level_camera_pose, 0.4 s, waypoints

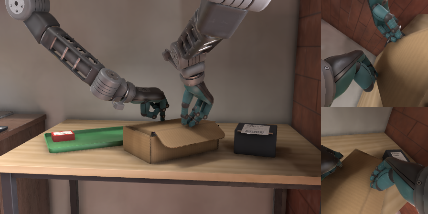R 79 209 965, -33 94 12, 79 20 58, 3, tips 15 38 125, 24 56 125, 6 56 125, -10 40 66. L 4 224 1083, 35 83 44, -87 46 -18, 0, tips 21 -44 80, 17 -46 124, 6 -44 74, -10 -40 66. Base. Camera 1095, 0 17 99, 100 0 0
R520552491467594512579520558003t500500500i500500500m500500500r500500500 L501556521535583544413546482000t500500500i500500500m500500500r500500500 B500500500

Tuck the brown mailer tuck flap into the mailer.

R521553490468594511579520558004i500501500r500500499 Li500503499
